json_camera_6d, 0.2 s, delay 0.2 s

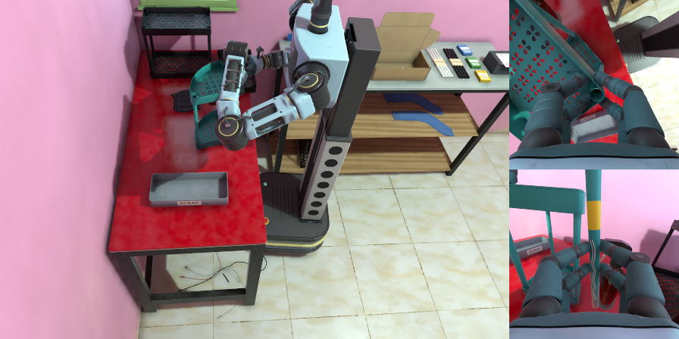R -89 -446 1650, -88 31 -36, -45 -79 41, 8, tips 18 -11 130, 19 13 130, -19 13 130, -19 -11 130. L -78 -310 1463, -8 41 91, 90 42 -10, 0, tips 19 7 130, 19 -9 130, -19 -8 130, -19 9 130. Base. Camera 1266, 6 -61 -79
{"right": {"position": [-0.089, -0.446, 1.650], "rotation": [0.159, -0.521, -0.838, -0.448, -0.795, 0.409], "gripper": 0.008, "thumb": [0.018, -0.011, 0.130], "index": [0.019, 0.013, 0.130], "middle": [-0.019, 0.013, 0.130], "ring": [-0.019, -0.011, 0.130]}, "left": {"position": [-0.078, -0.310, 1.463], "rotation": [0.421, -0.813, 0.402, 0.903, 0.417, -0.101], "gripper": 0.000, "thumb": [0.019, 0.007, 0.130], "index": [0.019, -0.009, 0.130], "middle": [-0.019, -0.008, 0.130], "ring": [-0.019, 0.009, 0.130]}, "base": [0.000, 0.000, 0.000]}

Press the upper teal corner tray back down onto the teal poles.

{"right": {"position": [-0.089, -0.446, 1.650], "rotation": [0.159, -0.521, -0.839, -0.448, -0.795, 0.409], "gripper": 0.000, "thumb": [0.018, 0.016, 0.113], "index": [0.020, -0.029, 0.095], "middle": [-0.018, -0.028, 0.098], "ring": [-0.018, 0.029, 0.096]}, "left": {"position": [-0.078, -0.306, 1.468], "rotation": [0.427, -0.813, 0.394, 0.897, 0.436, -0.072], "gripper": 0.000, "thumb": [0.016, -0.020, 0.114], "index": [0.021, 0.032, 0.094], "middle": [-0.017, 0.033, 0.093], "ring": [-0.017, -0.030, 0.097]}, "base": [0.000, 0.000, 0.000]}
